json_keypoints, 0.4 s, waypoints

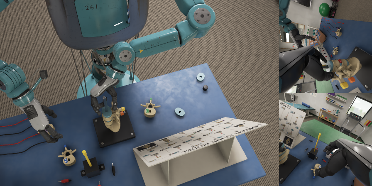R 471 -275 224, 2 33 -94, 100 -4 0, 65, tips 15 7 125, 24 87 125, 6 87 125. L 450 -94 192, 55 2 -84, -3 100 0, 25, tips 15 -19 125, 15 -75 125, 6 -43 71. Base. Camera 921 -142 1151, -45 17 -87, 32 95 1
{"right": {"points": [469.4, -314.2, 337.7, 428.7, -273.3, 224.2, 513.8, -276.5, 224.4], "thumb": [15.1, 6.8, 124.6], "index": [24.0, 86.9, 125.5], "middle": [6.4, 87.0, 125.3]}, "left": {"points": [384.4, -95.7, 292.5, 449.3, -71.0, 192.0, 450.6, -116.4, 192.0], "thumb": [14.9, -18.5, 124.7], "index": [15.3, -74.7, 125.5], "middle": [6.4, -43.2, 71.0]}, "base": [0.0, 0.0, 0.000]}

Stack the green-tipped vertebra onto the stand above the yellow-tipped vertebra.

{"right": {"points": [434.9, -254.6, 367.2, 393.6, -232.5, 249.4, 475.4, -234.0, 248.8], "thumb": [15.2, 8.4, 124.6], "index": [24.0, 85.8, 125.5], "middle": [6.4, 85.0, 125.2]}, "left": {"points": [362.8, -81.1, 330.6, 422.8, -52.1, 227.5, 425.5, -103.8, 227.6], "thumb": [14.9, -14.6, 124.8], "index": [15.3, -79.7, 125.5], "middle": [6.4, -43.1, 74.7]}}
